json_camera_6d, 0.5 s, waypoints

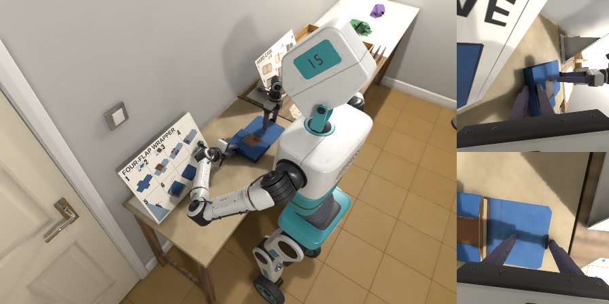R 229 -160 1670, -5 68 73, 61 -56 56, 90. L 29 -15 1542, 51 -14 85, 35 -87 -35, 23. Base. Camera 1207, 0 -64 -77
{"right": {"position": [0.229, -0.160, 1.670], "rotation": [-0.790, -0.473, 0.391, 0.612, -0.559, 0.560], "gripper": 0.090}, "left": {"position": [0.029, -0.015, 1.542], "rotation": [-0.788, -0.476, 0.389, 0.351, -0.868, -0.351], "gripper": 0.023}, "base": [0.000, 0.000, 0.000]}

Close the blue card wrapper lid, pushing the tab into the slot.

{"right": {"position": [0.224, -0.154, 1.673], "rotation": [-0.790, -0.472, 0.392, 0.612, -0.559, 0.559], "gripper": 0.090}, "left": {"position": [0.025, 0.003, 1.554], "rotation": [-0.793, -0.467, 0.392, 0.374, -0.880, -0.292], "gripper": 0.020}, "base": [0.000, 0.000, 0.000]}
